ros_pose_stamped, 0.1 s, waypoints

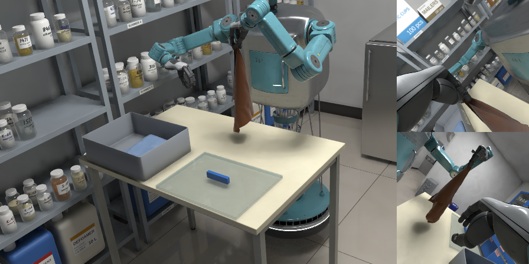R 451 -207 244, 3 45 -89, 20 87 44, 30, tips 15 24 124, 21 69 125, 4 70 125. L 391 28 424, -7 -25 -96, 26 93 -26, 0, tips 8 -53 121, 20 -39 121, 6 -58 130. Base. Camera 1858 1116 953, -66 -61 -44, -63 76 -12
right_pose: {position: {x: 0.4509, y: -0.2067, z: 0.2438}, orientation: {x: -0.099, y: -0.968, z: -0.231, w: 0.010}}
right_gripper: {position: 0.0300}
right_thumb: {thumb_x: 0.0154, thumb_y: 0.0243, thumb_z: 0.1245}
right_index: {index_x: 0.0210, index_y: 0.0691, index_z: 0.1251}
right_middle: {middle_x: 0.0038, middle_y: 0.0695, middle_z: 0.1251}
left_pose: {position: {x: 0.3914, y: 0.0284, z: 0.4237}, orientation: {x: -0.137, y: -0.982, z: 0.132, w: 0.018}}
left_gripper: {position: 0.0000}
left_thumb: {thumb_x: 0.0078, thumb_y: -0.0529, thumb_z: 0.1208}
left_index: {index_x: 0.0198, index_y: -0.0387, index_z: 0.1209}
left_middle: {middle_x: 0.0059, middle_y: -0.0581, middle_z: 0.1305}
base: {forward: 0.0000, left: 0.0000, turn_left: 0.000}

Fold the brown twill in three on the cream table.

right_pose: {position: {x: 0.4565, y: -0.1721, z: 0.2440}, orientation: {x: -0.047, y: -0.980, z: -0.175, w: 0.077}}
right_gripper: {position: 0.0303}
right_thumb: {thumb_x: 0.0156, thumb_y: 0.0242, thumb_z: 0.1245}
right_index: {index_x: 0.0210, index_y: 0.0701, index_z: 0.1251}
right_middle: {middle_x: 0.0038, middle_y: 0.0689, middle_z: 0.1251}
left_pose: {position: {x: 0.3771, y: 0.0162, z: 0.4237}, orientation: {x: -0.216, y: -0.967, z: 0.130, w: 0.028}}
left_thumb: {thumb_x: 0.0178, thumb_y: -0.0729, thumb_z: 0.1108}
left_index: {index_x: 0.0188, index_y: -0.0293, index_z: 0.1153}
left_middle: {middle_x: 0.0048, middle_y: -0.0370, middle_z: 0.1194}
base: {forward: 0.0005, left: -0.0006, turn_left: 0.000}
